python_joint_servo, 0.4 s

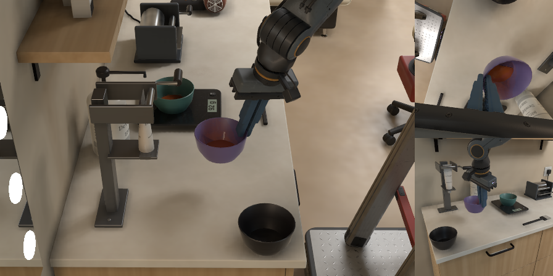R joints -38 20 105 -23 52 124, 552 283 1019, 26 -19 -95, 93 32 19, 5. Torso joints 623. Camera 607 1444 1853, 2 -80 -59, -100 -1 -1
arm.servo_j([-0.655, 0.345, 1.835, -0.399, 0.907, 2.156])
arm.gripper.move(0.005)
torso.move(0.623)

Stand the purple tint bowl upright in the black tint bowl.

arm.servo_j([-0.761, 0.331, 1.875, -0.411, 0.829, 1.990])
arm.gripper.move(0.000)
